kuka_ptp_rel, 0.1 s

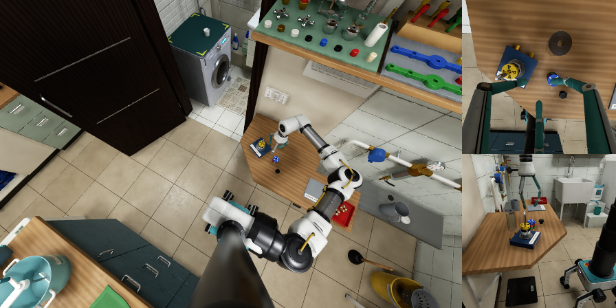R joints 80 24 -93 77 -98 81 -7, 563 -26 953, 0 0 -100, -48 -88 -1, 59, tips 0 -36 199, 31 18 200, -31 18 200. Torso joints 478. Base. Camera 28 22 1978, 31 18 -93, 48 -88 0

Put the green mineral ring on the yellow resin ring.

PTP_REL {A1 -1.36, A2 1.06, A3 -0.51, A4 0.05, A5 -0.88, A6 -1.47, A7 -0.26}
GRIP(58.6)
